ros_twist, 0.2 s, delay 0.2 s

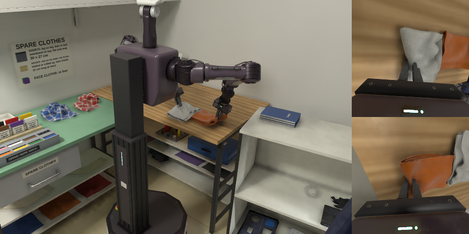R 471 -183 860, 13 31 -94, -5 95 30, 9. L 454 124 861, 13 -31 -94, -3 -95 31, 10. Base. Camera -988 -1050 1661, 69 58 -43, 65 -76 2

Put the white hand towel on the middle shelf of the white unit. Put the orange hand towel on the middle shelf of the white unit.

right_twist: {linear: {x: 0.000, y: -0.003, z: 0.059}, angular: {x: 0.00, y: 0.00, z: 0.00}}
right_gripper: {position: 0.006}
left_twist: {linear: {x: -0.001, y: 0.003, z: 0.061}, angular: {x: 0.00, y: 0.00, z: 0.00}}
left_gripper: {position: 0.005}
cmd_vel: {linear: {x: 0.000, y: 0.000}, angular: {z: 0.00}}
